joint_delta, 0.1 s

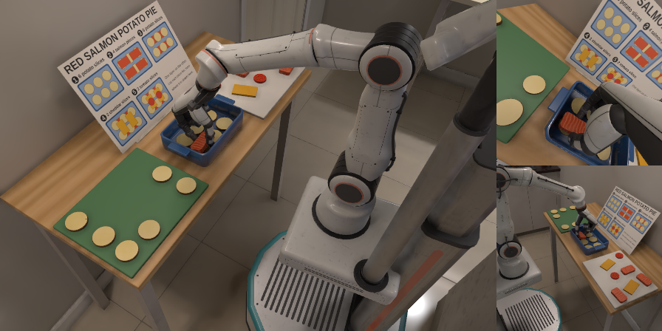R joints 4 -3 119 -16 50 -9, 522 -18 49, -28 2 -96, 95 -13 -29, 20, tips 21 38 177, 21 96 178, 9 62 97, -14 59 87, -31 57 78. Torso joints 391. Base. Camera 97 678 909, 23 -59 -77, -92 -39 3

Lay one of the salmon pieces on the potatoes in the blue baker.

R503498503506495498503t500496500i500503500m500500508r500501505l500500504 B500500500
